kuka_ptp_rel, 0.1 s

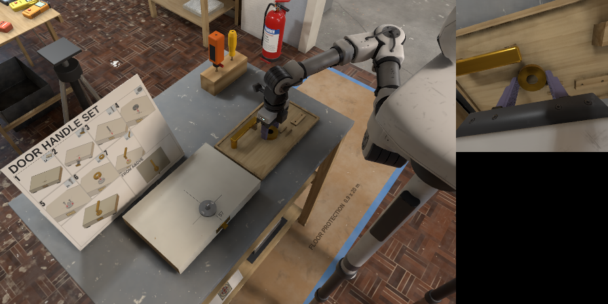R joints 58 96 -90 135 -86 85 68, 575 59 28, 0 0 -100, 16 -99 0, 55. Torso joints 608. Base. Camera 92 652 926, 45 -38 -81, -64 -77 0

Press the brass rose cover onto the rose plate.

PTP_REL {A1 0.02, A2 0.14, A3 0.30, A4 -0.02, A5 0.32, A6 0.13, A7 -0.03}
GRIP(45.0)
